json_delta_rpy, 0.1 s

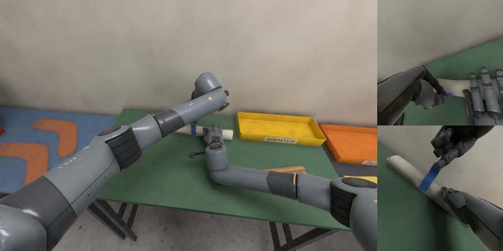R 639 -47 -15, 35 -2 -94, 93 -6 35, 27, tips 54 104 74, 33 143 97, 6 153 101, -22 144 98. L 675 41 90, -30 3 -95, -80 -54 24, 0, tips 14 -39 124, 24 -48 124, 6 -45 65, -13 -42 58. Base. Camera 130 8 607, 71 7 -70, 10 -100 0

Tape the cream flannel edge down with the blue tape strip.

{"left": {"position": {"x": 8.2, "y": -0.7, "z": -2.4}, "rotation": {"roll": -0.3, "pitch": -2.3, "yaw": 0.0}}}
